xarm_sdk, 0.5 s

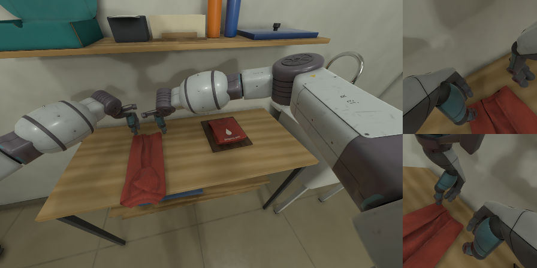R 841 31 95, 0 1 -100, 97 23 0, 32, tips 21 32 153, 30 84 154, 6 84 155. L 897 185 76, -11 -6 -99, -99 3 10, 32, tips 21 -32 154, 30 -84 155, 6 -84 154. Base. Camera 218 -22 593, 71 -20 -68, -27 -96 0
right.set_servo_cartesian([840.5, 30.8, 95.0, -180.0, -0.4, 103.1])
right.set_gripper_position(228)
right.move_thumb(21.5, 31.9, 153.4)
right.move_index(30.0, 84.2, 154.3)
right.move_middle(5.8, 84.4, 154.7)
left.set_servo_cartesian([896.8, 185.0, 75.7, 174.0, -3.4, -91.4])
left.set_gripper_position(225)
left.move_thumb(21.1, -32.3, 153.6)
left.move_index(29.7, -84.1, 154.7)
left.move_middle(6.1, -84.3, 154.3)
base.move(0.0, 0.0, 0.0)

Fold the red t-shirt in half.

right.set_servo_cartesian([870.4, 62.7, 76.9, -180.4, -0.5, 106.6])
right.set_gripper_position(231)
right.move_thumb(21.6, 31.9, 153.5)
right.move_index(30.0, 84.2, 155.0)
right.move_middle(5.7, 84.3, 154.8)
left.set_servo_cartesian([897.3, 195.5, 68.7, 178.3, -1.2, -107.9])
left.set_gripper_position(226)
left.move_thumb(21.3, -32.2, 153.6)
left.move_index(29.7, -84.2, 154.7)
left.move_middle(6.1, -84.4, 154.2)
base.move(0.0, -0.2, 0.0)
